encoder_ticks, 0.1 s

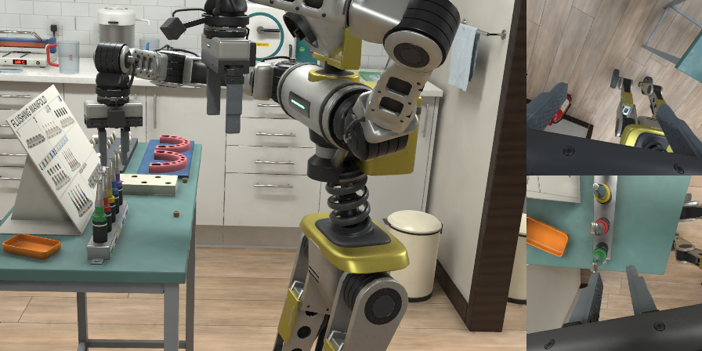R joints 92 32 -79 93 -88 102 148, 466 -124 209, 1 0 -100, -100 -6 -1, 30. L joints -13 130 43 106 135 -99 40, 338 272 389, 0 0 -100, 0 -100 0, 110. Torso joints 472. Base. Camera 595 1270 626, -30 -91 -30, -95 30 5
3092,2411,1149,3109,1045,3203,3731,30,1895,3529,2538,3249,3581,921,2499,110,472,0,0,2048

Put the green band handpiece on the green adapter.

3093,2486,1148,3257,1078,3199,3632,30,1893,3525,2535,3256,3577,928,2501,110,476,0,0,2048
